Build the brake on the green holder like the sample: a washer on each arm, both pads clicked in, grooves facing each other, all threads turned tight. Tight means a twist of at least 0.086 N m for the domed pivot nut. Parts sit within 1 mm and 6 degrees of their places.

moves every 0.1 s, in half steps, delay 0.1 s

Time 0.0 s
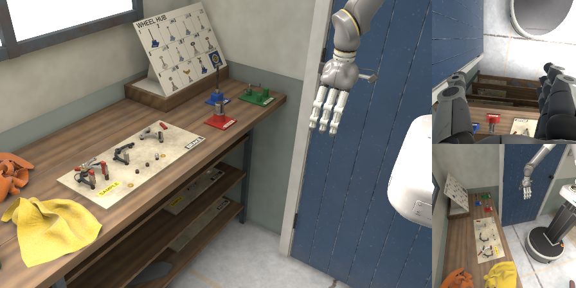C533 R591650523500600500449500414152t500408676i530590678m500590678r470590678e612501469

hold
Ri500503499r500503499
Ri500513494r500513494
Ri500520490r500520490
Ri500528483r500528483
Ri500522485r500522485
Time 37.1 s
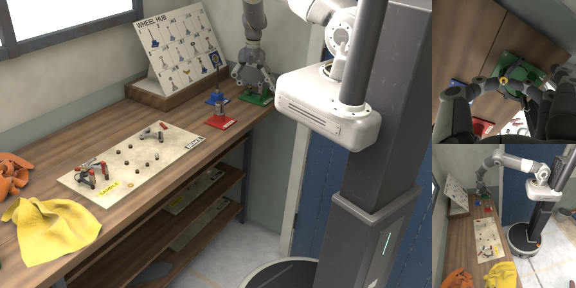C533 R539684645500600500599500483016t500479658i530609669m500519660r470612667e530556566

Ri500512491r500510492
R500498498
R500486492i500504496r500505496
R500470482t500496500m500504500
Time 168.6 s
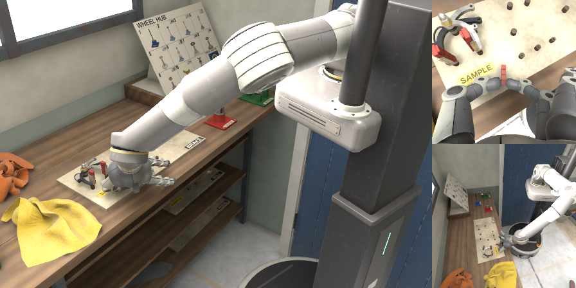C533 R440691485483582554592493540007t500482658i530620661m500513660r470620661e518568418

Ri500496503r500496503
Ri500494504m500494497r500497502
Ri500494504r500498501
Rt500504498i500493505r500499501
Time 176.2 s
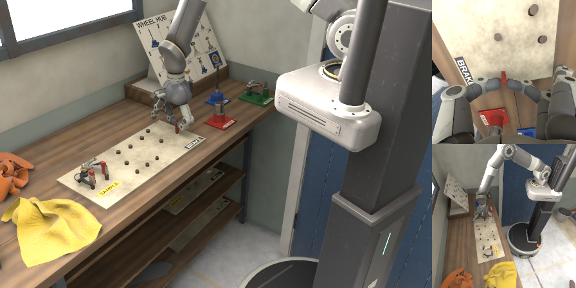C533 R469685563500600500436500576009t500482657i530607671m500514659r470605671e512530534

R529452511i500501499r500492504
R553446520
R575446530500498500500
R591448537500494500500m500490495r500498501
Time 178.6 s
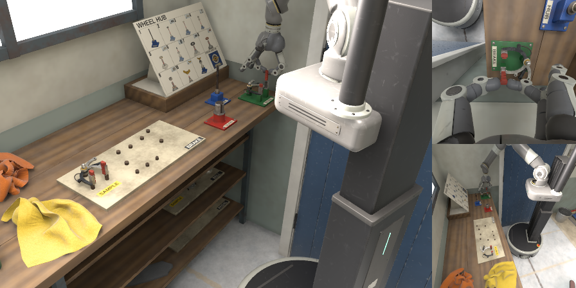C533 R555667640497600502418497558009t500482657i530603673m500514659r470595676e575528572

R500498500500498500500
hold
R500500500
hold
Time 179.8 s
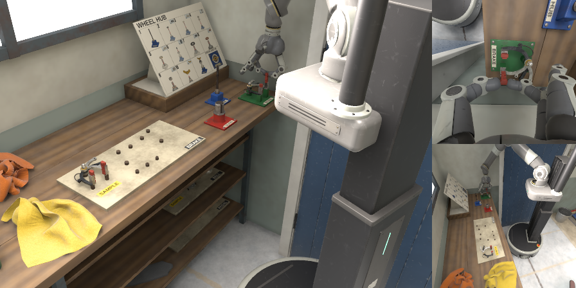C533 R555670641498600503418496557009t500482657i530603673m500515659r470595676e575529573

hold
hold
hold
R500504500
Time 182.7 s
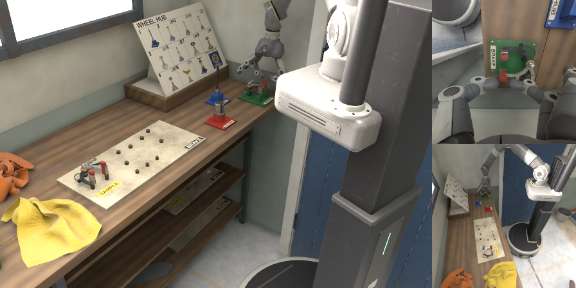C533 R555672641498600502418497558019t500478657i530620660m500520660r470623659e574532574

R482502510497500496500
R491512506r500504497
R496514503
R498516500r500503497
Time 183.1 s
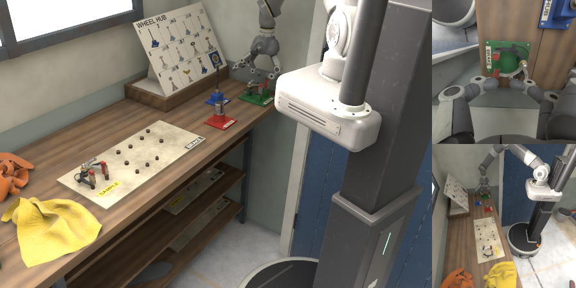C533 R551672643500600500419500558019t500478658i530624657m500520660r470623659e571535575

R500518498
R500522498t500499501
R498526498
R498528500t500497504
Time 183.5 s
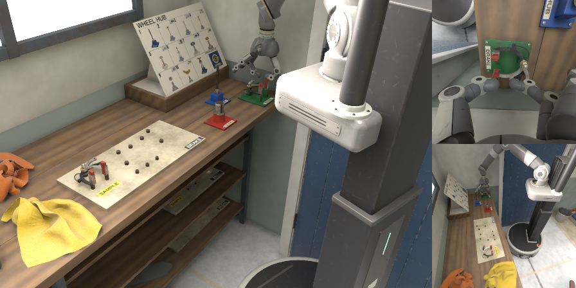C533 R552674643501600500419501558018t500479655i530624657m500520660r470625657e570536576

R498530500
R496530501t500496507
hold
Rt500495508
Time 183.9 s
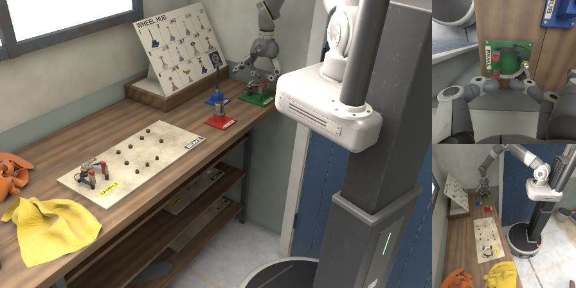C533 R552674643501600500419501558018t500479653i530624657m500520660r470625657e570536576

Rt500495509
Rt500494510
R498524500t500494511
R498516500t500494511
R498506498t500493511
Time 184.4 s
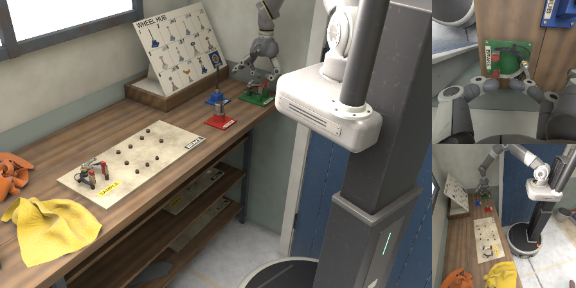C533 R552674643501600500419501558018t500479655i530624657m500520660r470625657e569536576

R500498498t500493509
R501488494t500493507
R503474483
R500460469t500488501m500507500
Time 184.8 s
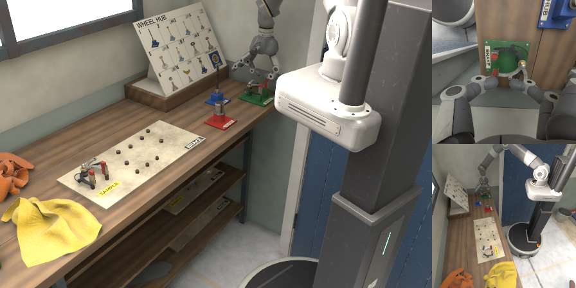C533 R551671643501600500418501558022t500475663i530624657m500520660r470625657e570534574

R495448452t500488496m500515502
R481446434t500491494
R461444426500500500500t500496495m500509501
R447446425
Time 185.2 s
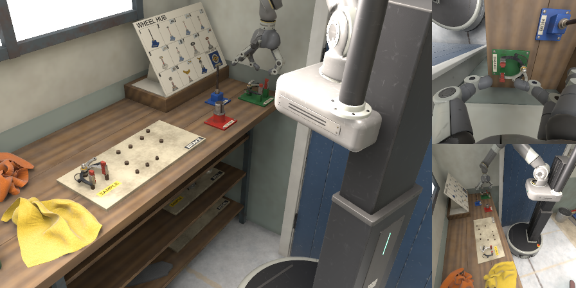C533 R548659631500600501418499558047t500463661i530624657m500533662r470625657e569517564

R442450432
R448460441
R454468450
R462474461
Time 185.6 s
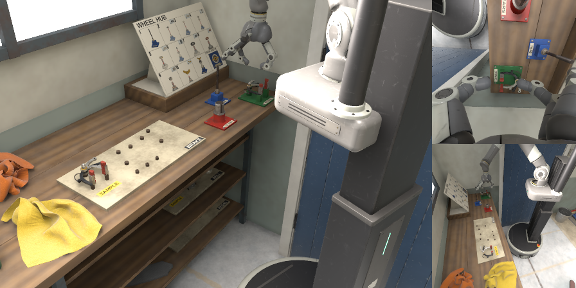C533 R537649616500600501418499558049t500463659i530624657m500535662r470625657e564507553

R470480471
R482488483
R495496493
hold
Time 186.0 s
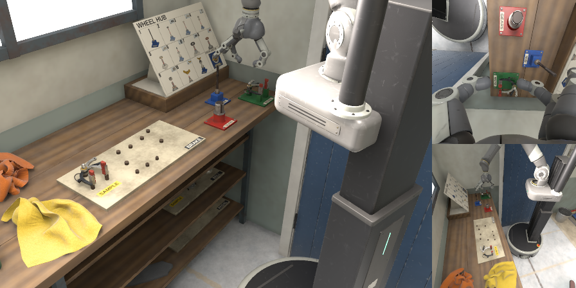C533 R531645611500600501418500558049t500463659i530624657m500535662r470625657e563504550

hold
hold
hold
hold
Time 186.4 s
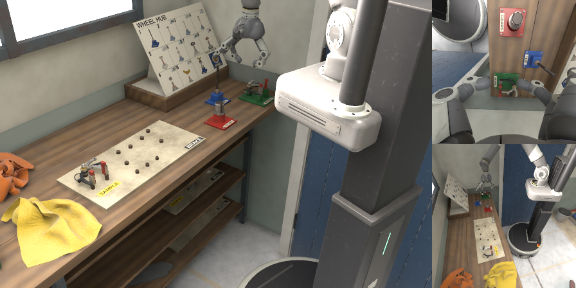C533 R531645610500600500418500558049t500463659i530624657m500535662r470625657e563504550

hold
hold
hold
hold
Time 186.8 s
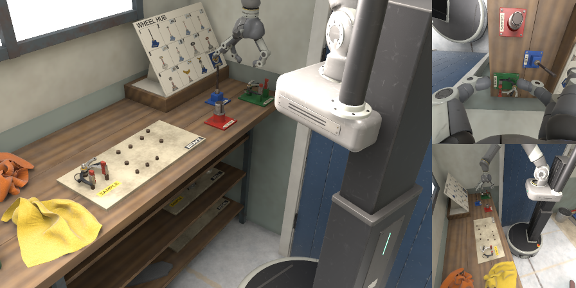C533 R531645611500600500418500558049t500463659i530624657m500535662r470625657e563504550

done
